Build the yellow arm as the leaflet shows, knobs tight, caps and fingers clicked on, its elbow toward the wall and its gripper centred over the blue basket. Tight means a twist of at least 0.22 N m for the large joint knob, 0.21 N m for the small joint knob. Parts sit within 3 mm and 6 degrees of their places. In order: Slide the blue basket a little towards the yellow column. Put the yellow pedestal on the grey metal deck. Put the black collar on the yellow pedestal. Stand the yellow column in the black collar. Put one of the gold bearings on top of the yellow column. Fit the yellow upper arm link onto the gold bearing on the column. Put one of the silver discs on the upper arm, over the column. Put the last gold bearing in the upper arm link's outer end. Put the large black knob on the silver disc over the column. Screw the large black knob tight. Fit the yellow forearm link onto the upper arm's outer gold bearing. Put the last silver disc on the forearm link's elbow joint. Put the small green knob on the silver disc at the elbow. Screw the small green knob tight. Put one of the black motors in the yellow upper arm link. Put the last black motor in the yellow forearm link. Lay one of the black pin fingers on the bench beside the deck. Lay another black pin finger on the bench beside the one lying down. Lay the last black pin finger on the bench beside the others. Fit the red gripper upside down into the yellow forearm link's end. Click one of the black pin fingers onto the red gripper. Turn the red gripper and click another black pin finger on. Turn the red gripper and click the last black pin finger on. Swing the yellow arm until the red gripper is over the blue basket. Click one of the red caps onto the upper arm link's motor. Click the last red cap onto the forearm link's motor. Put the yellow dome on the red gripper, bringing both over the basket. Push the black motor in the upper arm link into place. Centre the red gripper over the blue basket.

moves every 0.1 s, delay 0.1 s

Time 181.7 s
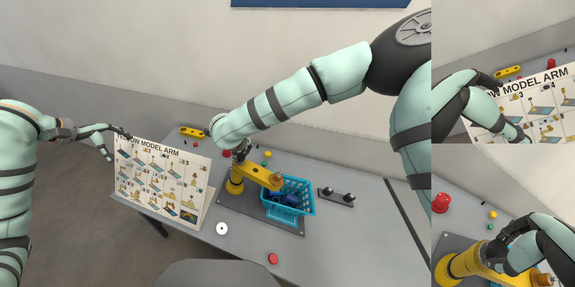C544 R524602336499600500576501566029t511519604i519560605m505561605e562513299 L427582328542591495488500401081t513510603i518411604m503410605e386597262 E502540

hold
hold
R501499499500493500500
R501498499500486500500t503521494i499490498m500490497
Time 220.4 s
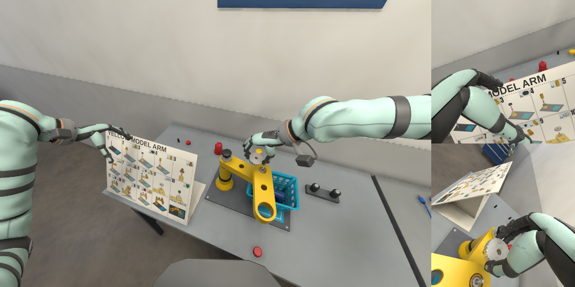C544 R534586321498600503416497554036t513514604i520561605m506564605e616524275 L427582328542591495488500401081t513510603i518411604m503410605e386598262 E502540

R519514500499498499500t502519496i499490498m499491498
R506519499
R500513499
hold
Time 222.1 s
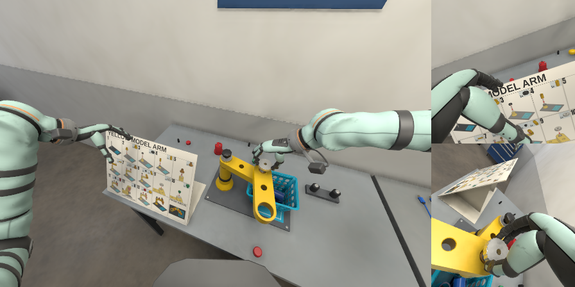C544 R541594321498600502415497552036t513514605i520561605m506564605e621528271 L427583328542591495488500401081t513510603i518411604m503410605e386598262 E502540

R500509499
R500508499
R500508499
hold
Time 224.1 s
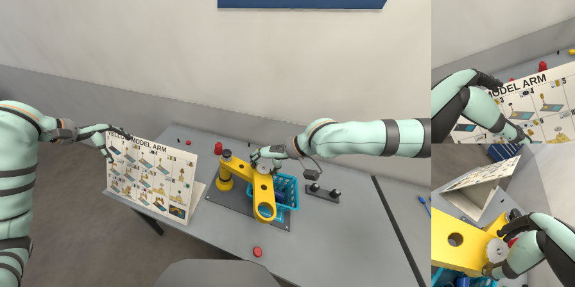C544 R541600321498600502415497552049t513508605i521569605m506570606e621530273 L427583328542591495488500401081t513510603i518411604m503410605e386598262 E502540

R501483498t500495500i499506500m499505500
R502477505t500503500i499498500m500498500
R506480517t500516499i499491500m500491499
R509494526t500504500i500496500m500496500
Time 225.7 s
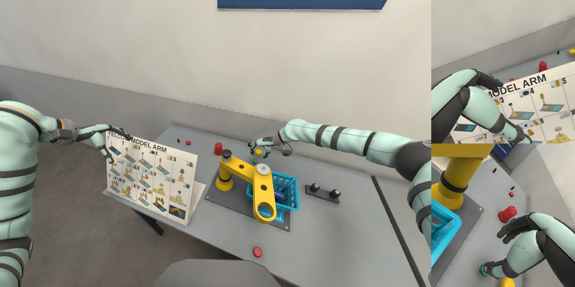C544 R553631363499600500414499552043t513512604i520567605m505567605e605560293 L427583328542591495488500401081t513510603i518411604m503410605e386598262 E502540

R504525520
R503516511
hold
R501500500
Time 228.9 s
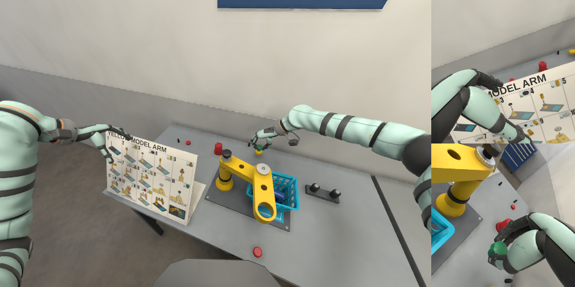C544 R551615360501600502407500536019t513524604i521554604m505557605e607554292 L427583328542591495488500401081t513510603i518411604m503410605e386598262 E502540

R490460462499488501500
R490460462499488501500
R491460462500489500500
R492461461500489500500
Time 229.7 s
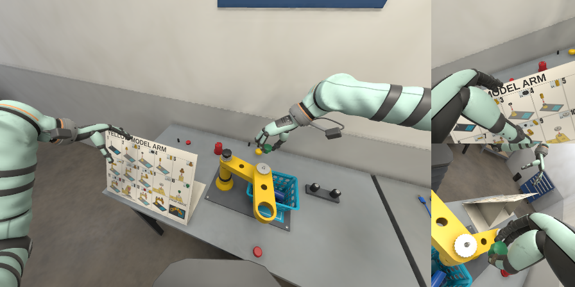C544 R543583327499600504400499505019t513524604i521554604m505557605e619534277 L427582328542591495488500401081t513510603i518411604m503410605e386598262 E502540

R497512481
R500519493499499501500
R500513499t502527489i497488496m500485494
R500504499t501520493i498492498m500488496
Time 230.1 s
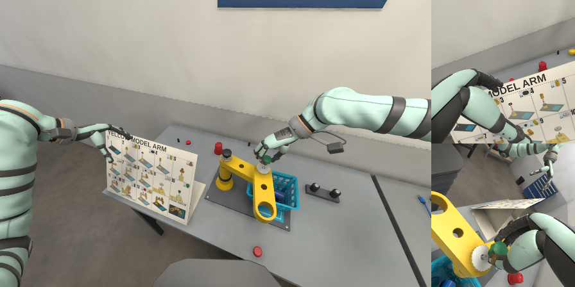C544 R542588320499600503400499503019t513524604i521554604m505557605e621535275 L427582328542591495488500401081t513510603i518411604m503410605e386598262 E502540

hold
Ri499491497
hold
hold
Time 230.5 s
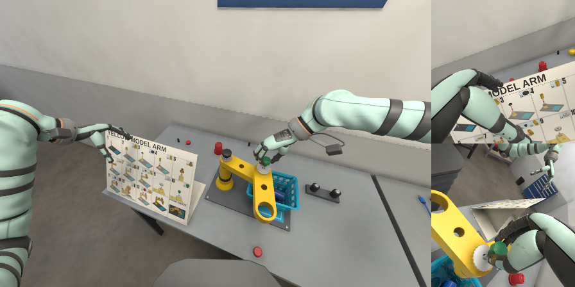C544 R541589320498600502400498503020t513524604i520555605m505558605e621536275 L427582328542591495488500401081t513510603i518411604m503410605e386598262 E502540

R501502500499500499500
R501505501498500498500
R500506500
R500505499
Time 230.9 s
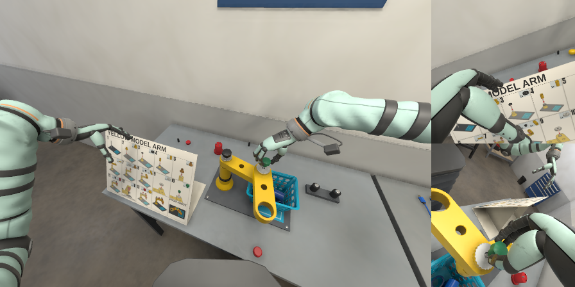C544 R542590320500600501400500503020t513524604i520555605m505558605e620536276 L427582328542591495488500401081t513510603i518411604m503410605e386598262 E502540

R501505499500500500500
R501504499500503500500
R500502499500519500500
R500500499500537499500
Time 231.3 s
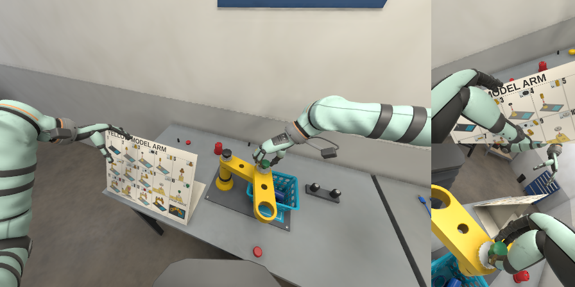C544 R542593320500600500400500509020t513523604i520554604m505557605e620537276 L427582328542591495488500401081t513510603i518411604m503410605e386598262 E502540

R499500499500544499500t502523491i498491497
R499500498500545500500t503526489i498489496m500486494
R500500499500545501500t504529487i498488496m500484493e495486501
R500500499500545500500t505530486i498487495m499483493
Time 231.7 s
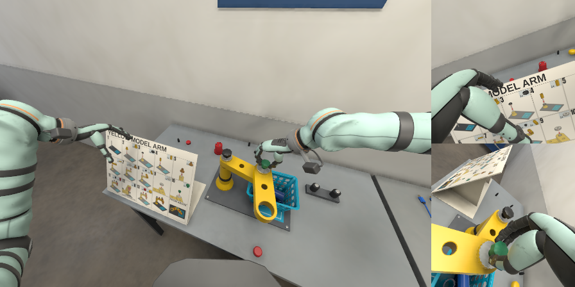C544 R541594320501600499427501568019t512524604i520554604m506558605e622531272 L427582328542591495488500401081t513510603i518411604m503410605e386598262 E502540

R500499500501546500500
R500499500501546500500
R500499500500546499500
R500499500500546499500
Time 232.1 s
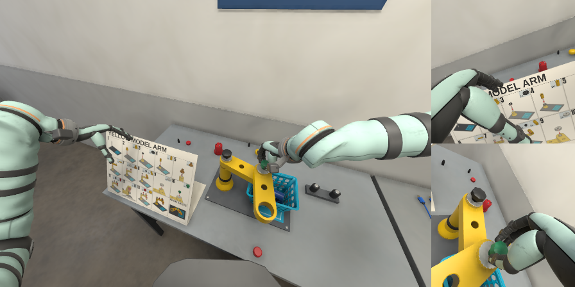C544 R541594321499600499488501599019t513525604i520555604m504558605e615527279 L427583328542591495488500401081t513510603i518411604m503410605e387598262 E502540

R500499500500546499500e455476527
R501499500500543499500
R501499499500526498500
R501499499500509498500
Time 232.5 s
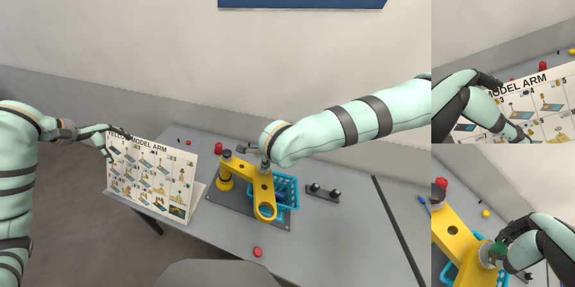C544 R541594321499600500549501587019t513525604i520555604m504558605e598518289 L427583328542591495488500401081t513510603i518411604m503410605e387598262 E502540

hold
Rt502526489i498488496m500484494
Rt501517494i499492498m500489496
R501499498500498500500t500506498i500497499m500496499
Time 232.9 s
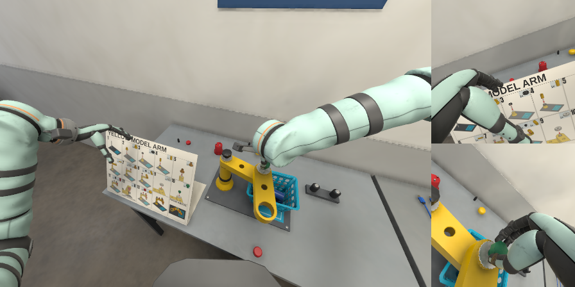C544 R541594321500600500552500585019t513524604i520555604m504558605e594516291 L427583328542591495488500401081t513510603i518411604m503410605e386598262 E502540

R501499498500496500500t500499500i500501500m500501500
R502499499500495500500i500501500m500501500
R501500499500493500500t500499500i500502500m500502500
R501500498500479501500t499499500i500502500m500502500
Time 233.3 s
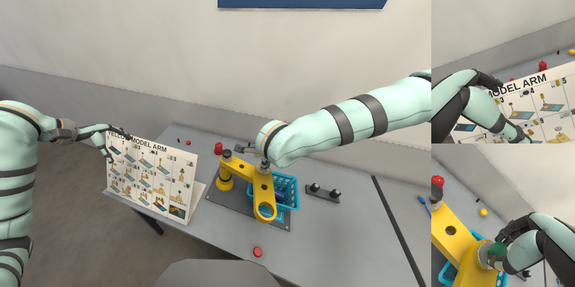C544 R541594321500600500547500588023t514522604i520557605m504559605e596517290 L427583328542591495488500401081t513510603i518411604m503410605e386598262 E502540

R501499498500464501500t499497500i500503500m500504500
R502499498500457500500
R502498497500456500500t500496500i500501500m500501500
R502498498500456501500i500501500m501499500
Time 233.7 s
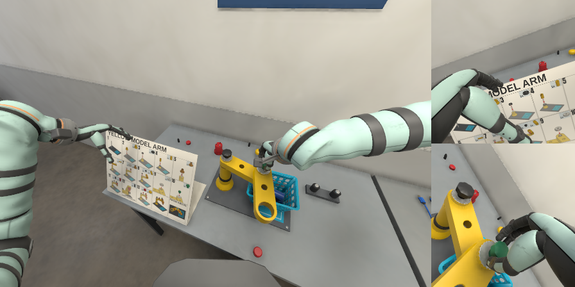C544 R541594321500600499503501600029t513520604i520559605m504563605e609525284 L427583328542591495488500401081t513510603i518411604m503410605e386598262 E502540

R502499498500455501500
R501499498500455501500i500501501e518504479
R501499499500456501500i500501501
R501498500500456501500
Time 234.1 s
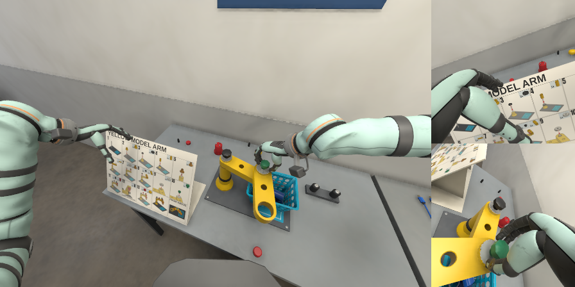C544 R541594320501600499440502580031t513517604i520560605m505562605e620529273 L427583328542591495488500401081t513510603i518411604m503410605e386598262 E502540

R501498500500456501500
R501498500500456502500
R501498500500459502500t500502501i500496500m500497500
R500498500500476502500t500504501i500494500m500495500
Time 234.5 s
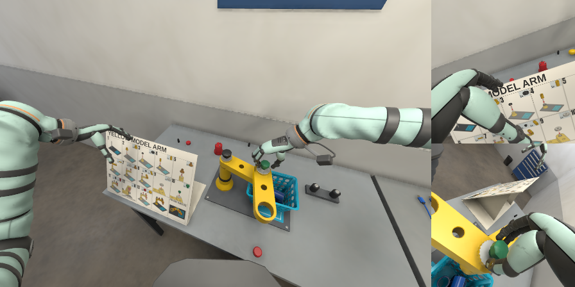C544 R542594321501600500402501518032t513517604i520561606m505562605e621534274 L427583328542591495488500401081t513510603i518411604m503410605e386598262 E502540

R499498499500495501500t500504500m500495500
R500498498500503500500t500505500i500497500m500495500
R501498498500508500500t500508498i499496499m500497499
R500499498500522499500t501518495i499490497m500492497
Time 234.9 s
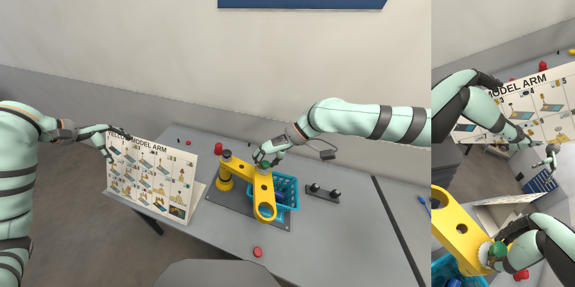C544 R542594321500600500400500508023t513521605i520556606m505558606e620536276 L427583328542591495488500401081t513510603i518411604m503410605e386598262 E502540

R500499499500536499500t503525490i498487495m500488494
R500499499500542500500t503522492i498489496m500489495
R499499498500543500500t503521493i498488497m499488496
R499498498500544500500m499488496
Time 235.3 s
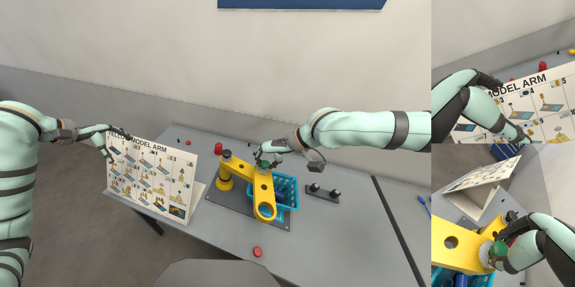C544 R541594321501600499419501558020t512524604i520555605m506558605e621531272 L427583328542591495488500401081t513510603i518411604m503410605e386598262 E502540

R500498499500544500500t503519494i499489497
R500498500501544500500t504517495i499490497m500490497
R500499500501544500500t503514496i498492497m500492497e476488524
R500499500501544500500t503512497i498493498m500493498
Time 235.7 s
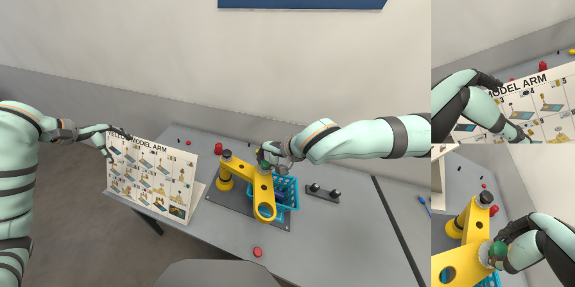C544 R541594321500600499472501596020t512523604i521554605m505557605e617527276 L427583328542591495488500401081t513510603i518411604m503410605e386598262 E502540

R500498500500544499500t502511497i498494498m500494498
R500498500500544499500t502510498
R500498500500541499500t501508498i499495499m500495498
R501498499501524499500t501503500i500499500m500498500
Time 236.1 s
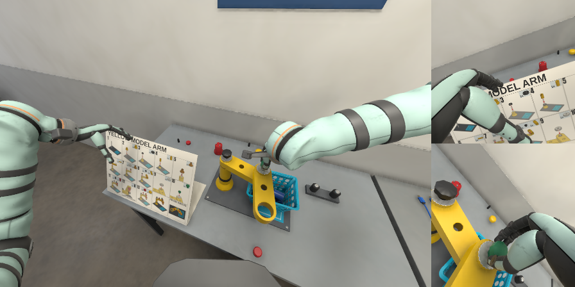C544 R541594321498600499537501593021t513522604i520554605m505557605e602520287 L427583328542591495488500401081t513510603i518411604m503410605e386598262 E502540

R501498499501505499500t501500500i500501500m500501500
R501499498500497499500t501499500i500502500m500501500
R501499498500493499500t501499500i500502500m500502500
R501499499500479500500t500498500i500502500m500502500
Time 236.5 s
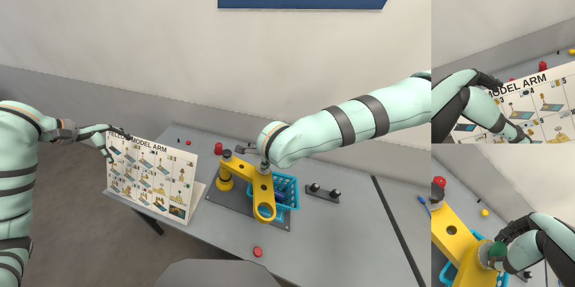C544 R541594321499600500545500589025t513520605i520556606m505559606e596517290 L427583328542591495488500401081t513510603i518411604m503410605e386598262 E502540

R501499498500464500500t500497500i500504500m500504500
R502499497500457500500m500502500
R503499497500456500500i500503500e536518473
R502499498500456501500
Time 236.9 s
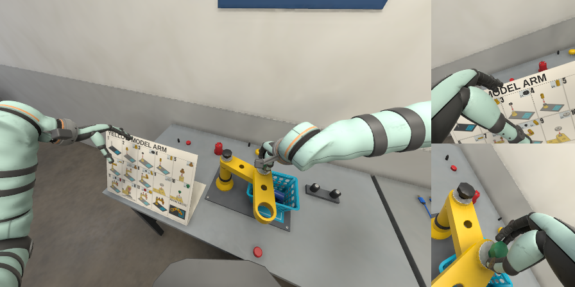C544 R541594321500600499494501600031t513518605i520560606m505562606e609524283 L427583328542591495488500401081t513510603i518411604m503410605e386598262 E502540

R501499499500456501500
R501498499500456501500
R501498499500456501500
R501498500500456501500
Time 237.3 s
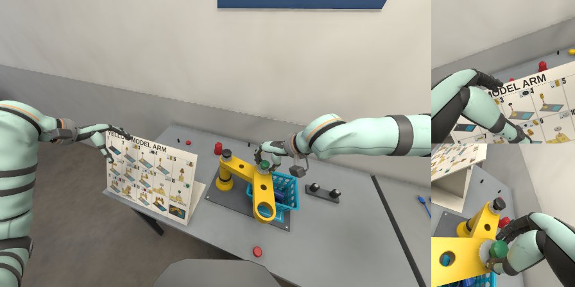C544 R541594320501600499433502574032t513517605i520561606m505562606e620528273 L427583328542591495488500401081t513510603i518411604m503410605e386598262 E502540

R502498500501456501500
R501498500500456502500
R500498499500460502500t500504500i500496500m500496500
R500498499500477501500t500506500i500494500m500494500
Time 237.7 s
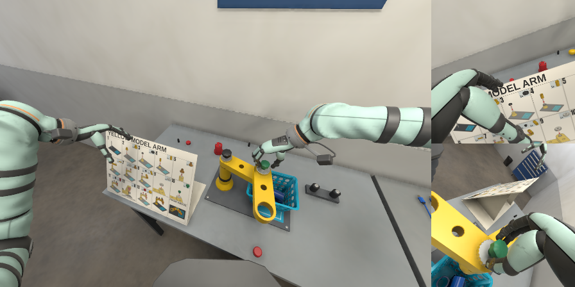C544 R542594321501600500402501518031t513517605i520561606m505562606e621533274 L427583328542591495488500401081t513510603i518411604m503410605e386598262 E502540

Rt500506500i500494500m500494500
R500499498500501500500t500504499i500498499m500498499
Rt501513496i499494498m500494497
Rt502521493i498491497m499490496
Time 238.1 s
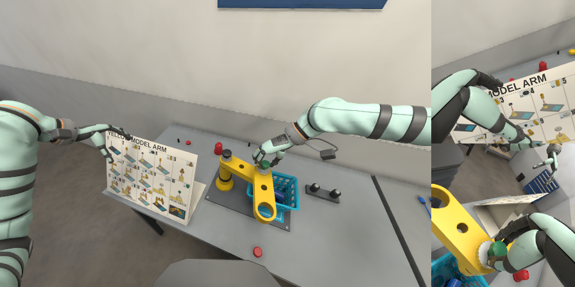C544 R542594320500600500400500506023t513522605i520557605m505558606e620536276 L427583328542591495488500401081t513510603i518411604m503410605e386598262 E502540

Rt502521493i498490497m499489496
Rt502522492i499489497m499488495
R500498499500502500500t502523492i499488497m500487495
R500498499500506500500t502522492
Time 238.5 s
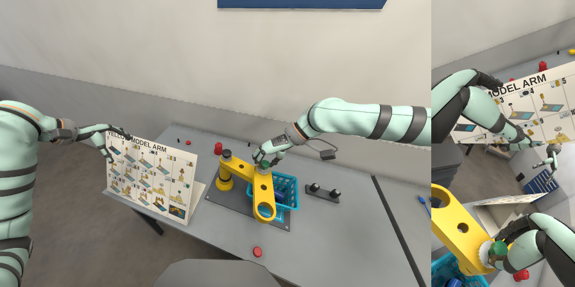C544 R542594320500600500400500506021t513524604i520556605m505558605e620536276 L427583328542591495488500401081t513510603i518411604m503410605e386598262 E502540

R500499499500521500500t502521493i498490497m500488496e501487493
R500499499500537499500t502519493i498491497m500490496
R500499498500543499500t502518495i499493498m500491497
R499499498500543500500t503516495m500492497
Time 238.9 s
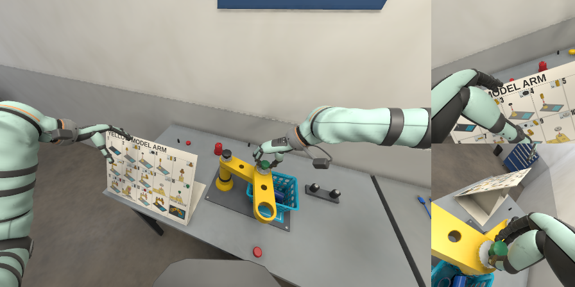C544 R542595321501600500410501544020t512523604i520555605m505558605e621531273 L427583328542591495488500401081t513510603i518411604m503410605e386598262 E502540

R499499499500543501500t503515496i499493498
R500499500500544501500t503514496i499494498
R500498500501544500500
R499498500501544499500t503514496
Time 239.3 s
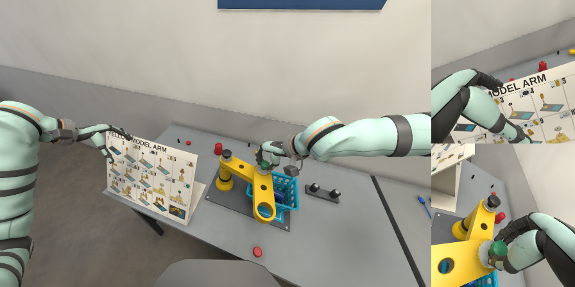C544 R541595321500600498450501586021t512523604i521555605m506558605e618526274 L427583328542591495488500401081t513510603i518411604m503410605e386598262 E502540

R500499500500544499500t503515495i498493498
R500499500500544499500t503516495m499491497
R500499500501544499500t502517495i498492498
R500498500501540499500t502513497i499494499m500493498e454477520
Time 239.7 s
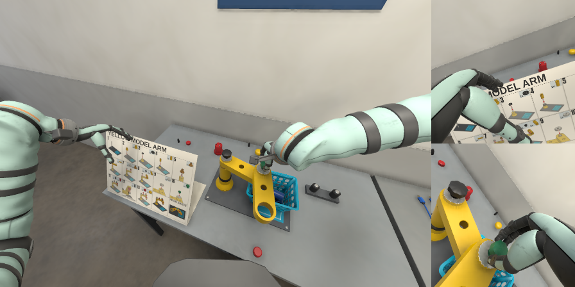C544 R541594321498600499522501597021t513523604i520556605m505557605e606521285 L427583328542591495488500401081t513510603i518411604m503410605e386598262 E502540

R500498500500523499500t501504499i500498499m500498499
R500498499500506499500t501500500i500501500m500501500
R501499499500497499500t501499500i500502500m500501500
R501499499500492499500t501498500i500502500m500502500
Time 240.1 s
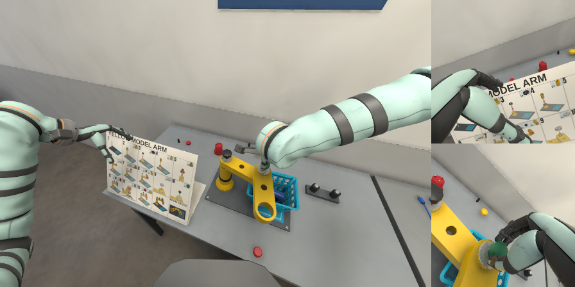C544 R541594321499600500548500588024t512522604i520557605m505559605e595515290 L427583328542591495488500401081t513510603i518411604m503410605e387598262 E502540

R501499498500479500500t500498500i500503500m500502500
R501499498500464500500t500498500m500503500
R502499498500457500500t500497500i500502500m500502500
R503499498500456500500m500501500
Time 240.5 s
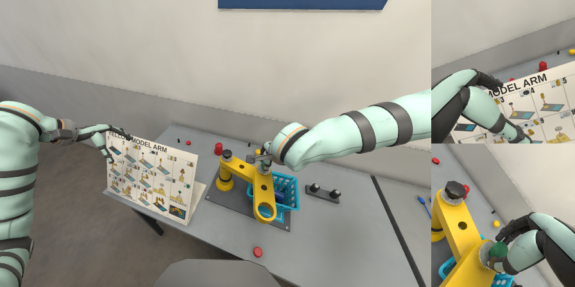C544 R541594321500600499510501599029t513519604i520560605m505562605e604520286 L427583328542591495488500401081t513510603i518411604m503410605e387598262 E502540

R503499498500456501500i500501500m500499500
R502499498500456501500i500501500m500499500
R501499498500456501500
R501498499500456501500
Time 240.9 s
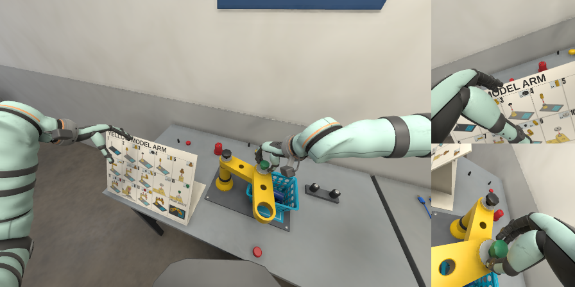C544 R541595320501600499446502584031t513518604i520561605m505561605e618527275 L427583328542591495488500401081t513510603i518411604m503410605e386598262 E502540

R501498500500456501500
R502498500500457501500
R501498500501457501500
R500498500500459502500t500503500i500498500m500497500
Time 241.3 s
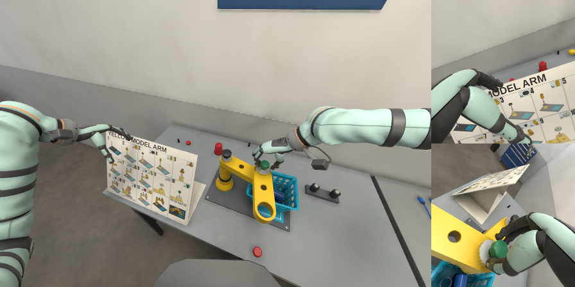C544 R542595321502600500406502533031t513517604i520561605m505561605e621530273 L427583328542591495488500401081t513510603i518411604m503410605e386598262 E502540

R500498499499476502500t500505500i500496500m500495500
R500498499500495501500i500496500m500495500
R500499498500503500500t500504500i500496500m500499500
R500499498500508500500t500506499i500498500m500496499e500495498
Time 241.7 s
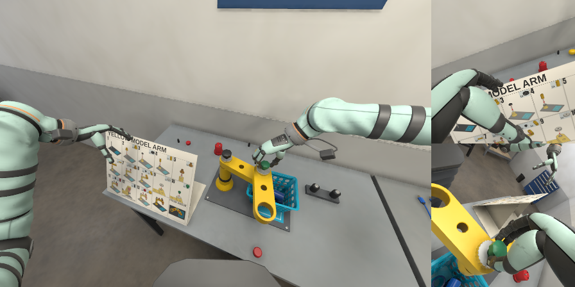C544 R542594321500600500400500506024t513521605i520558605m505558606e620535276 L427583328542591495488500401081t513510603i518411604m503410605e386598262 E502540

R500499498500522499500t502519494i499493498m500490496
R500499499500536499500t503526490i498489496m499486494
R500499499500542500500t503520493i499492497m499489495
R499499498500543500500t503522492i499490497m499486495
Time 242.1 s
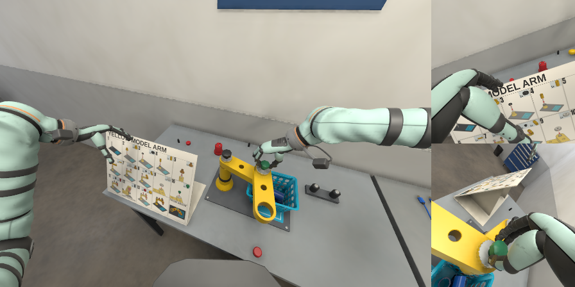C544 R542595321501600500410501544020t513524604i520556605m505557605e620530273 L427583328542591495488500401081t513510603i518411604m503410605e386598262 E502540

R499499498500544500500t503524491i498489497
R499498499500544500500m500485495
R500498500501544500500t503522492m500486495e484491517
R500498500501544500500t503521492i499490497
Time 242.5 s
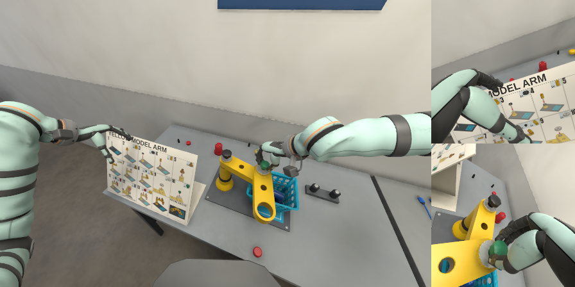C544 R541595321500600498449502586020t513524604i520556605m505557605e618526274 L427583328542591495488500401081t513510603i518411604m503410605e387598262 E502540

R500498500501544500500t502520493i499491497m500488495
R500499500501544499500t501518494i499492498m500489496e459481528
R500499500500544499500t501517494
R500498500500541499500t501513497i499495499m500492498
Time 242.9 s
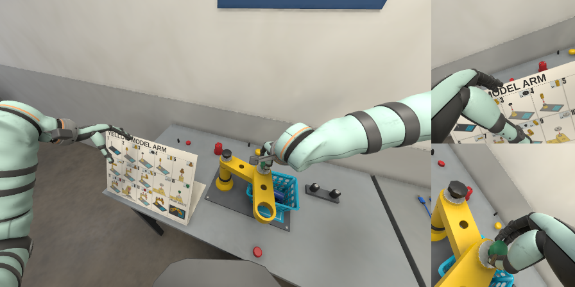C544 R541594321499600499514501599020t513523604i520556605m505557605e605519285 L427583328542591495488500401081t513510603i518411604m503410605e386598262 E502540

R500498500500524499500t501505499i500498499m500497499
R501499499500506499500t501500500i500501500m500501500
R501499499500499499500t501500500i500502500
Rt501499500i500502500m500502500
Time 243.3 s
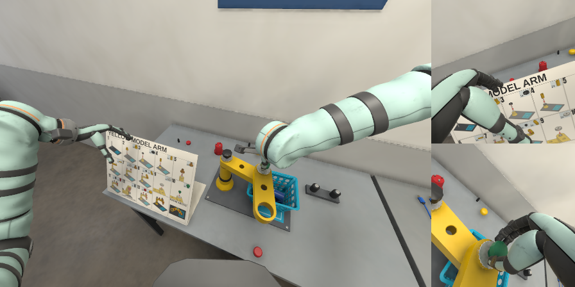C544 R541594321499600500548501587024t512522604i520557605m506559606e594513289 L427583328542591495488500401081t513510603i518411604m503410605e387598262 E502540

R501499499t501498500i500502500m500502500
Rt501497500i500503500m500503500
Ri500501500m500502500
R501498499500498500500t500498500i500501500
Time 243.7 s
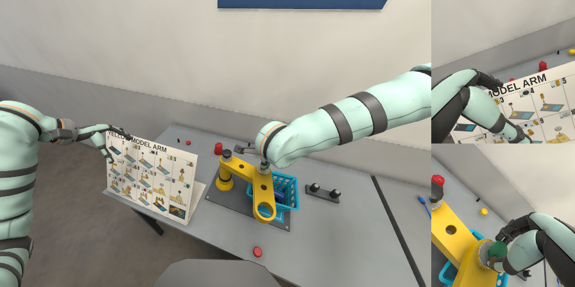C544 R541594321500600500548500588029t513519604i520560605m506561606e594513289 L427583328542591495488500401081t513510603i518411604m503410605e387598262 E502540

R501498498500494501500i500501500
R501499498500481501500
R501500498500465500500m500499499
R502499498500458500500
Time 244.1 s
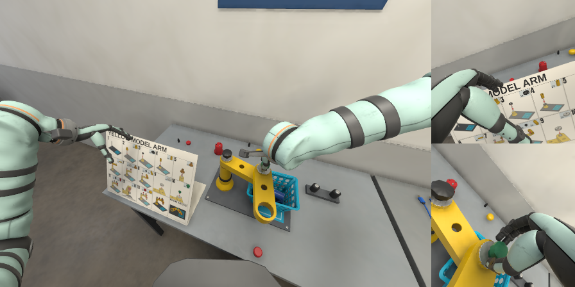C544 R541594321500600499528501596031t513518604i520560605m506562606e599516288 L427583328542591495488500401081t513510603i518411604m503410605e387598262 E502540

R502498498501456501500
R502499498501456501500i500501500e533515473
R502499498500456501500
R501499498500456501500
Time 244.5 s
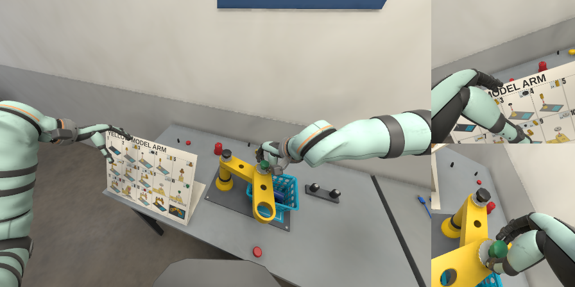C544 R541595321501600499463501593031t513518604i520561605m506561605e614524278 L427583328542591495488500401081t513510603i518411604m503410605e386598262 E502540

R501499499500456501500
R501498500500456501500
R501498500500456501500
R501498500500457501500
